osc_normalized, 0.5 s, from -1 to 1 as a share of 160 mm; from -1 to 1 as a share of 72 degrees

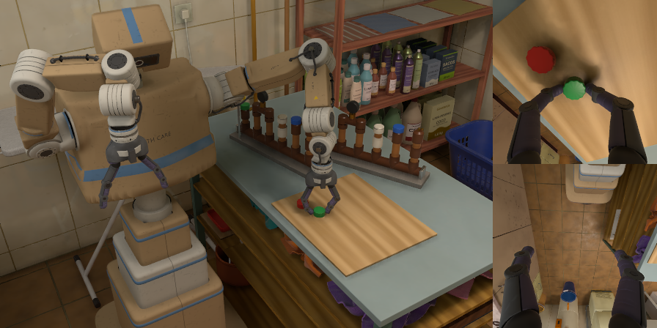R 383 -144 1116, 0 0 -100, 0 100 0, 126, tips 0 -74 146, 0 74 147. L 354 413 825, 0 0 -100, 44 90 0, 32, tips 0 24 147, 0 -25 147. Base. Camera 1409 -399 1826, -75 40 -53, 49 87 -4

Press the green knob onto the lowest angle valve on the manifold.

[0.000, 0.000, 0.000, 0.000, 0.000, 0.000, -1.00, 0.000, 0.000, 0.000, 0.000, 0.000, 0.000, 0.002, 0.000, 0.006, 0.000, 0.000, 0.000, 0.79, 0.000, -0.132, -0.063, 0.000, 0.182, -0.100, 0.000, 0.000, 0.000]
